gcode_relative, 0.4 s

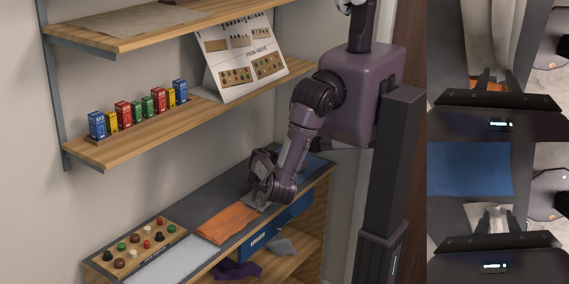R 366 -158 846, 16 0 -99, -99 0 -16, 37. L 373 48 846, 16 0 -99, -99 0 -16, 37. Base. Camera -589 1445 1966, 58 -68 -45, -76 -64 -1

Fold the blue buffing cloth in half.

T1 G91 G1 X-18.8 Y0.4 Z11.5 A-0.1 B4.9 C0.0 S40.1
T2 G91 G1 X-18.7 Y0.8 Z11.5 A-0.1 B4.5 C-0.1 S40.0
